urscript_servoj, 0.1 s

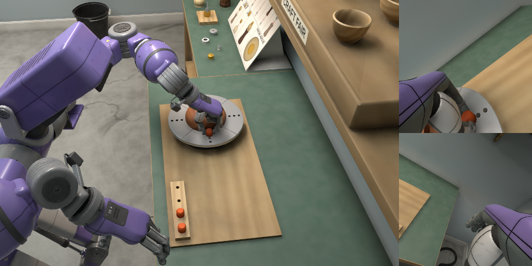R joints 44 119 23 127 108 -70 47, 405 -265 262, 0 0 -100, 100 0 0, 96, tips 15 -12 123, 21 106 124, 4 106 125, -13 107 122. L joints 129 69 -90 124 60 -77 67, 517 256 78, 1 0 -100, -99 -16 -1, 8, tips 16 -30 124, 15 -61 125, 6 -45 63, -10 -43 56. Torso joints 327. Base. Camera 564 -655 949, -6 72 -70, 100 9 0
servoj([0.7596, 2.0761, 0.4076, 2.2226, 1.8765, -1.2198, 0.8138]) # right
rq_move(0) # right
set_thumb([0.015, -0.012, 0.123]) # right
set_index([0.021, 0.106, 0.124]) # right
set_middle([0.004, 0.106, 0.125]) # right
set_ring([-0.013, 0.107, 0.122]) # right
servoj([2.2463, 1.2051, -1.5751, 2.1605, 1.0537, -1.3409, 1.1745]) # left
rq_move(234) # left
set_thumb([0.016, -0.030, 0.124]) # left
set_index([0.015, -0.061, 0.125]) # left
set_middle([0.006, -0.045, 0.063]) # left
set_ring([-0.010, -0.043, 0.056]) # left
set_torso([0.327])
set_base([0.000, 0.000, 0.0000])

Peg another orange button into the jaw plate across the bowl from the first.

servoj([0.7589, 2.0771, 0.4082, 2.2215, 1.8773, -1.2196, 0.8133]) # right
servoj([2.2465, 1.2021, -1.5735, 2.1584, 1.0598, -1.3475, 1.1721]) # left
rq_move(255) # left
set_thumb([0.019, -0.056, 0.114]) # left
set_index([0.021, -0.034, 0.113]) # left
set_base([0.000, 0.000, -0.0001])
